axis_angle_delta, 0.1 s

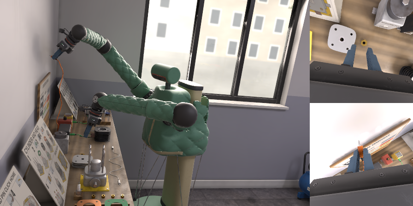R 820 -3 523, 56 -35 -75, -53 -85 0, 11. L 671 271 142, 31 -7 -95, -21 -98 0, 28. Camera 1011 1782 715, -43 -88 -23, -90 41 12

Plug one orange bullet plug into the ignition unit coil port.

right position: 0.5 1.0 5.2; rotation: -0.16 -0.45 0.88 2.3; gripper: 0.0
left position: 0.0 0.0 0.0
